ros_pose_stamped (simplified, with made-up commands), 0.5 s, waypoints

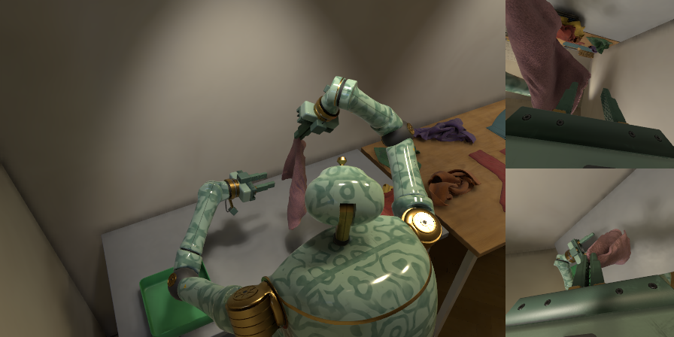R 474 -119 468, 49 29 -82, -28 -84 -47, 4. L 554 -44 259, 1 -98 -18, 100 1 1, 44. Base. Camera -336 409 1152, 70 -32 -64, -45 -89 -6
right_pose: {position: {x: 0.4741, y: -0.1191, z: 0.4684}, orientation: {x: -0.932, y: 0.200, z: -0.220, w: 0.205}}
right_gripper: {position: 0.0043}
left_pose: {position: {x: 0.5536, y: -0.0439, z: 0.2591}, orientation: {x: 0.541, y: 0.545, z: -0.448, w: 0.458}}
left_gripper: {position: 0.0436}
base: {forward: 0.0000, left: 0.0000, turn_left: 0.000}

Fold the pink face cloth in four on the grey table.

right_pose: {position: {x: 0.4744, y: -0.1186, z: 0.4695}, orientation: {x: -0.933, y: 0.199, z: -0.220, w: 0.205}}
right_gripper: {position: 0.0015}
left_pose: {position: {x: 0.5545, y: -0.0511, z: 0.2591}, orientation: {x: 0.541, y: 0.546, z: -0.447, w: 0.459}}
base: {forward: 0.0000, left: -0.0001, turn_left: 0.000}
